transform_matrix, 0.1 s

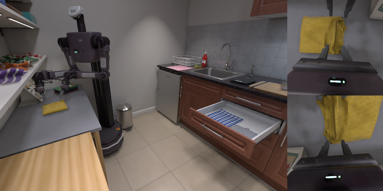R 442 -213 857, 8 11 -99, 58 81 13, 41. L 341 -137 858, 50 -21 -84, -58 -80 -14, 41. Base. Camera 1209 1013 1356, -87 -31 -39, -33 94 -2
right matrix: -0.813 0.576 0.079 0.442 0.582 0.806 0.108 -0.213 -0.002 0.134 -0.991 0.857; gripper: 0.041
left matrix: 0.646 -0.581 0.495 0.341 -0.557 -0.802 -0.214 -0.137 0.522 -0.137 -0.842 0.858; gripper: 0.041
base: 0.000 0.000 0.000

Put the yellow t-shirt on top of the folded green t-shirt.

right matrix: -0.814 0.578 0.065 0.453 0.581 0.809 0.090 -0.193 -0.001 0.111 -0.994 0.857
left matrix: 0.657 -0.583 0.477 0.353 -0.547 -0.805 -0.230 -0.119 0.518 -0.110 -0.848 0.857
